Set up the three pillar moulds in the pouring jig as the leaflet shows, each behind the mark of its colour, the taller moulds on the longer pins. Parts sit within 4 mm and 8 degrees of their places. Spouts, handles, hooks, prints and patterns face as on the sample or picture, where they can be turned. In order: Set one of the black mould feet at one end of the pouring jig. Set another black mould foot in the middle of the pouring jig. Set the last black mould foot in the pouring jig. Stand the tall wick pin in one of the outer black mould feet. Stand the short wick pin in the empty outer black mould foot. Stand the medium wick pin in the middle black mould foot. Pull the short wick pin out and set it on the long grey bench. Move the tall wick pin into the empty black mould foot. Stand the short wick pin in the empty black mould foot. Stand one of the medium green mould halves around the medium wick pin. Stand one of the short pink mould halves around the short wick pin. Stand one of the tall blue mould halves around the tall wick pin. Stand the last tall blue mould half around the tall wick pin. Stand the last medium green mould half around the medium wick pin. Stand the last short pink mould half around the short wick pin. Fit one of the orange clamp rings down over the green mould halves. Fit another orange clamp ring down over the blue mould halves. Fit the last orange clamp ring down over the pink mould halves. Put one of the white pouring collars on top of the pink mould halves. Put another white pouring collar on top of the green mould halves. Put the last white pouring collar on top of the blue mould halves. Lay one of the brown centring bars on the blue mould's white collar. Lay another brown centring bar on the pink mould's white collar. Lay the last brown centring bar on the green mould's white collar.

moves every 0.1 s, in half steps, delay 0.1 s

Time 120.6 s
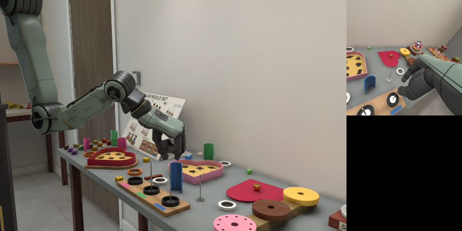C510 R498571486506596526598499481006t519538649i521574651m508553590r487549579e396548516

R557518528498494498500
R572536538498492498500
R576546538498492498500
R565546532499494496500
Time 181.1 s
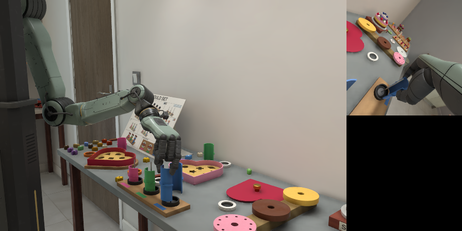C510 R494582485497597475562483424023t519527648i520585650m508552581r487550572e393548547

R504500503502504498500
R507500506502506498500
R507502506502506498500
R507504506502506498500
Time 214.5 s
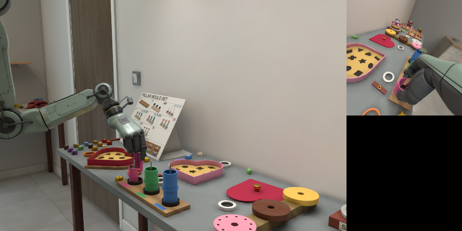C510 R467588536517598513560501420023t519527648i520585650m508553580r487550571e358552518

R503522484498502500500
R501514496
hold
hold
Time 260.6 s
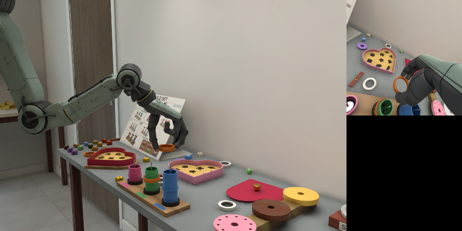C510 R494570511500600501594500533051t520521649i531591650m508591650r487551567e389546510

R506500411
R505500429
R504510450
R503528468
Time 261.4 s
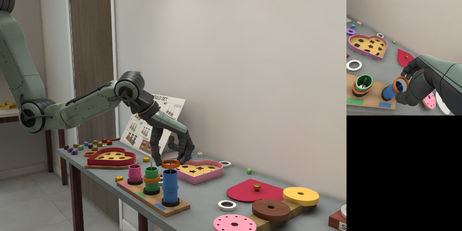C510 R497577486500600501594500533051t520521649i531591650m508591650r487551567e393544502

hold
hold
R500500500
R500504500
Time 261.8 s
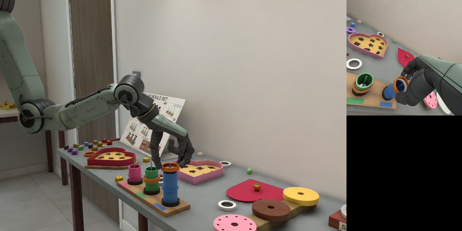C510 R497578486500600500594500533051t520521649i531591650m508591650r487551567e393544502

R500508500502500502500
R500510500504500503500
R500510500
R500510500
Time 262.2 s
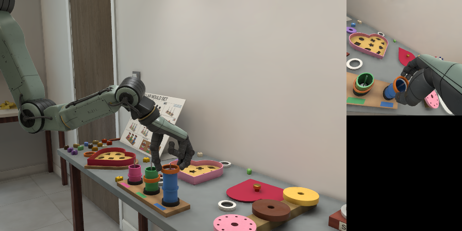C510 R497580486499600502594501533051t520521649i531591650m508591650r487551567e393544501

R500510500
R500508502
Rt500511499m500496500r499501500
R498508500
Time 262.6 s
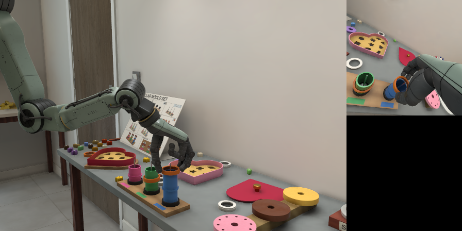C510 R497581487499600502594500533051t520521649i531591650m508591650r487551567e393544502

hold
hold
hold
R500506500500500502500
hold
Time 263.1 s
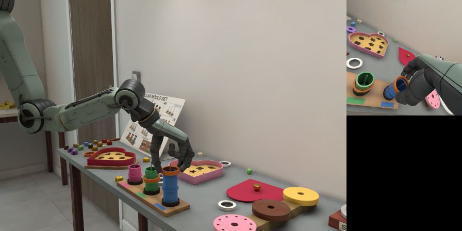C510 R497581486499600502594500533051t519521649i531591650m508591650r486552567e393544502

hold
hold
hold
R498504502
R498502502
R500502500
R500502500
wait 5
Rt500505499i500497499m500498499
Rt501500500i500499500m500499500
Rt500499500i500501500m500501500
hold
Rt500499500i500501500m500502500
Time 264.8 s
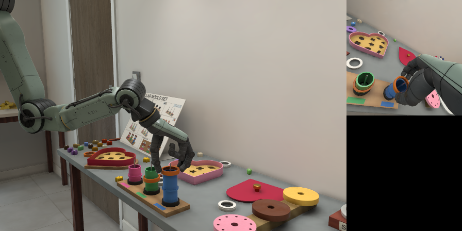C510 R497581486498600502594501533054t519519649i531593650m508592650r486552567e393544502

Ri500502500m500502500
Rt500497500i500504500m500504500
Rm500503500
Ri500502500m500501500r500498504
Ri500499500r501497507
Rr501497508
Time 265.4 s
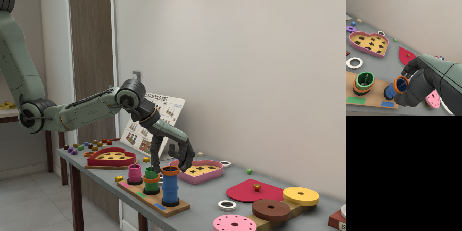C510 R497582486498600502594501533061t519517649i531596650m508596650r486551568e393544502

Rt500501500r500499507
Rr500500505
Rr500500504
hold
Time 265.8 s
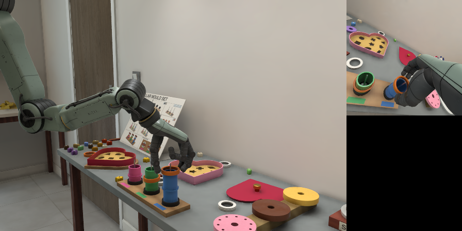C510 R497581486498600502594501533060t519517649i531595650m508596650r486548577e393544502

R500496500500500498500
R500488500501500496500
R500484500499500494500
R500486502500500492500
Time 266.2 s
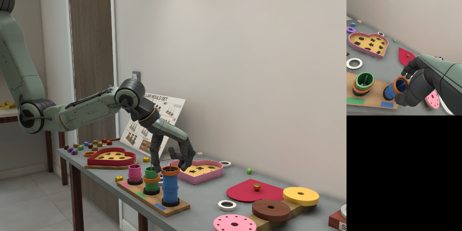C510 R497580486500600502594500533059t519517649i531595650m508596650r487548580e392544502

R498492502500500492500
hold
hold
hold
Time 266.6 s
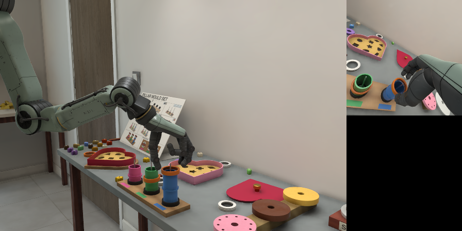C510 R497578487505600502594495533059t519517649i531595650m508596650r487548580e390545502

hold
R502500500t500502500i500498500m500498500
Rt500505500i500495500m500495500
Ri500494500m500495500
Rt500505500i500494500m500495500
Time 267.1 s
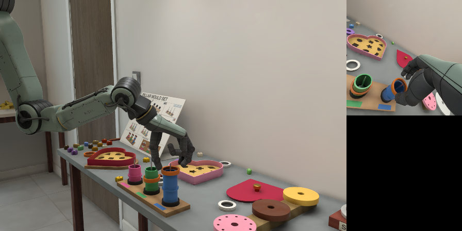C510 R497578487505600502594495533054t519520649i531592650m508592650r487548580e390545502

R500500502502500498500t500504500i500494500m500495500
Rt500504500m500495500
R498508500t500504500
R498516500t500507499i499496499m500496499r500500499
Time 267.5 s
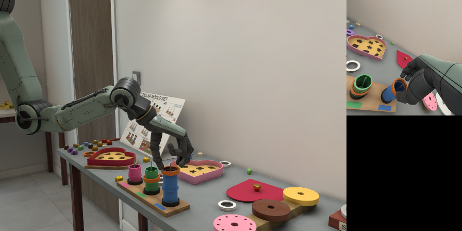C510 R497578487506600503594494533042t520525649i531585650m508586650r487548580e390545502

R498522500t501515497i499492498m499493498r500500496
R498528500t500502500i500501500m500499500r500500501
R500538500r500500501
R498548500500500502500t500498501
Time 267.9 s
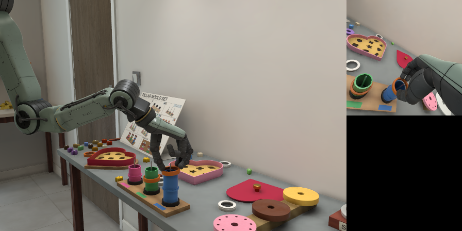C510 R497580487506600503594493533036t520529648i530582649m508586650r487548578e390545502

R498554500i500504501
R498552502t499497501i500504501
R498544502i500505501m500498500
Rt498497501
